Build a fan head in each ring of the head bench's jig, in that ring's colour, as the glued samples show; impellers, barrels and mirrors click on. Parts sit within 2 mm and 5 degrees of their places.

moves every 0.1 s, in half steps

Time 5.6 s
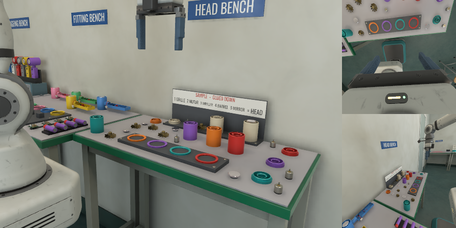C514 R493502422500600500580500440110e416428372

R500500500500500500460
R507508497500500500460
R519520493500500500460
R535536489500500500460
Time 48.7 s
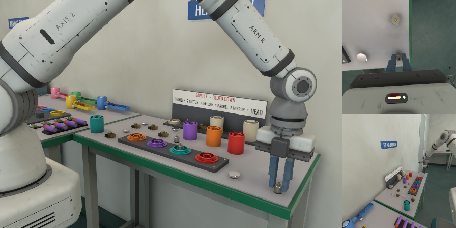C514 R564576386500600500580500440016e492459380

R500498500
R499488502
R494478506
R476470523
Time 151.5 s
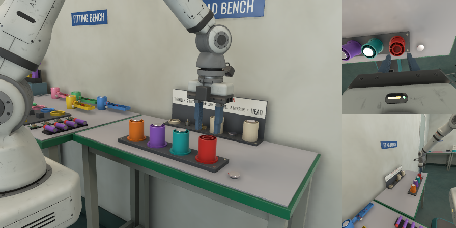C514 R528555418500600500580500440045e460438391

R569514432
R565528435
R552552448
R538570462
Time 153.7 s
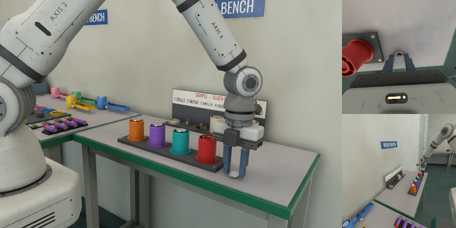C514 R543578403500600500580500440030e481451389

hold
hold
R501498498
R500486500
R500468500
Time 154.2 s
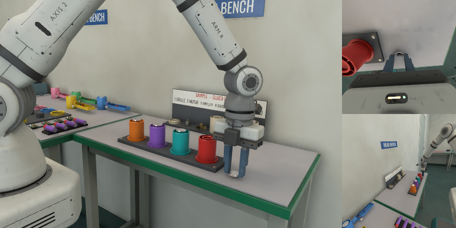C514 R543577403500600500580500440028e481450389

R495442504
R490424512
R477418533
R461424554
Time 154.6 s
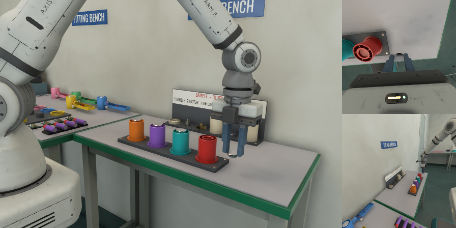C514 R540562407500600500580500440028e472444388

R448444571
R442464577
R453486563
R469500542
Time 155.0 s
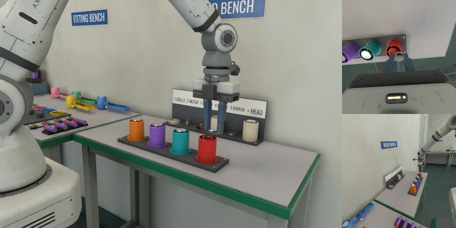C514 R529554421500600499580499440028e461439392

R486508519
R496508507
hold
hold
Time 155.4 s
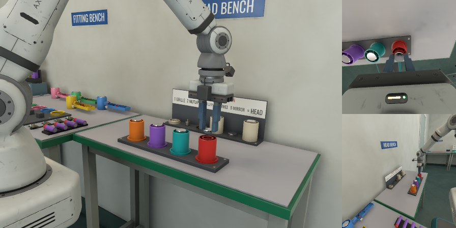C514 R528555424500600500580500440028e461439393

hold
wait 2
R498510499
R497518498
R498518499
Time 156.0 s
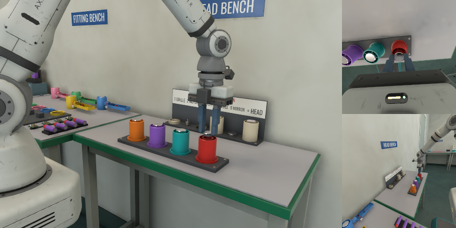C514 R527557424500600500580500440028e462440394

R501512498
R501510498
R500510500
R500514500
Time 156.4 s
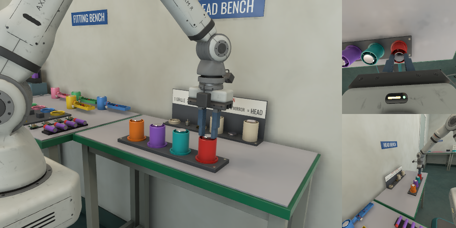C514 R527560423500600500580500440028e463440394

R500516500
R500520500
R500526500
R500528500
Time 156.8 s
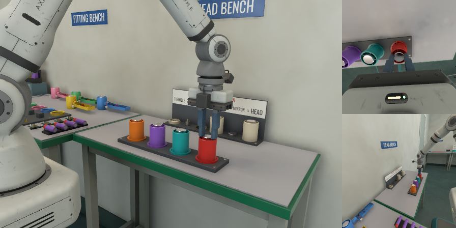C514 R528560424501600500580500440028e464441394

R500528500
hold
hold
R498518499
R498510499
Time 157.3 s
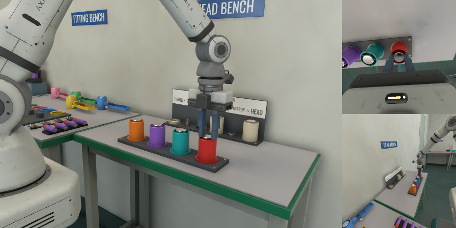C514 R528560423501600500580500440028e464441394

R498504499
R498500499499500502514
hold
R500500500
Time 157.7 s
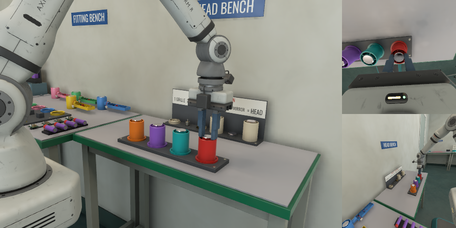C514 R527560423500600500580500440030e464441394

hold
hold
hold
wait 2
R500482500500500500540
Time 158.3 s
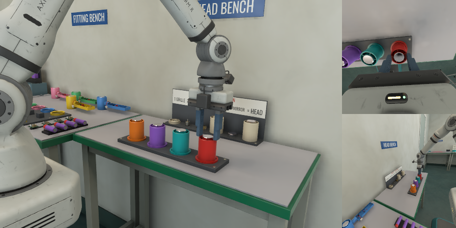C514 R527560423500600500580500440042e464441394

R500462500500500500540
R498436499500500500540
R496418495500500500540
R494406491500500500540
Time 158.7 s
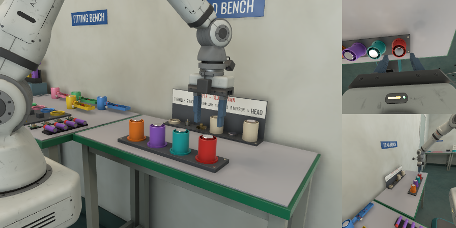C514 R527551423500600500580500440060e457437391

R491402487500500500540
R487412483500500500537
R487426480
R486448481
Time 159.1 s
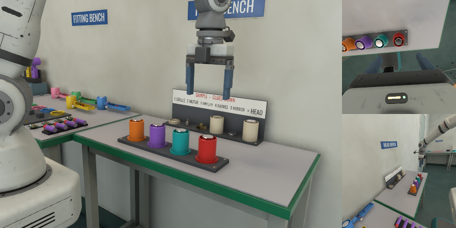C514 R525530420500600500580500440101e447432386

R488468485
R492486490
hold
hold
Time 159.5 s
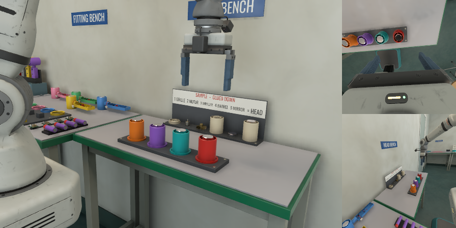C514 R523525417500600500580500440110e444431384

hold
hold
hold
hold
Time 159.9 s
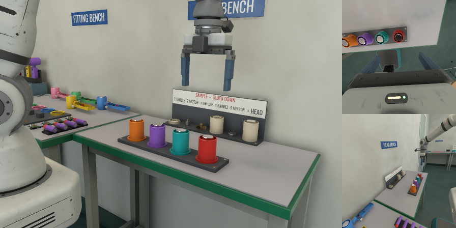C514 R523525418500600500580500440110e444431384

hold
hold
hold
hold
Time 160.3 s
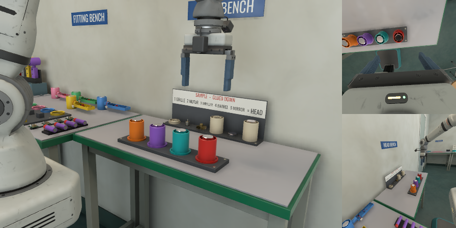C514 R523525418500600500580500440110e444431384

done
